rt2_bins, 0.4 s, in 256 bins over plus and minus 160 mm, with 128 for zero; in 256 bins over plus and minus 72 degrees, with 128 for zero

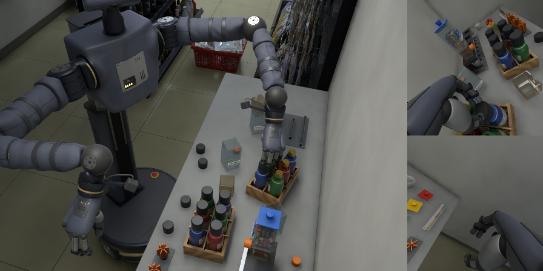R 510 -475 1091, 0 0 -100, 35 -94 0, 38, tips 15 20 125, 23 74 125, 6 74 125, -10 40 66, -22 39 60. L 627 139 986, 0 0 -100, -61 79 0, 19, tips 15 -29 125, 24 -63 126, 7 -64 126, -10 -40 66, -21 -39 60. Base. Camera 1015 -645 1927, -47 54 -70, 75 67 2

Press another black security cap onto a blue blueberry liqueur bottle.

0 128 128 128 128 128 128 154 128 128 128 128 128 128 128 128 128 128 128 128 128 128 128 128 128 125 128 128 129 228 128 128 128 128 131 128 128 129 128 128 128 128 128 128 128 128 128 128
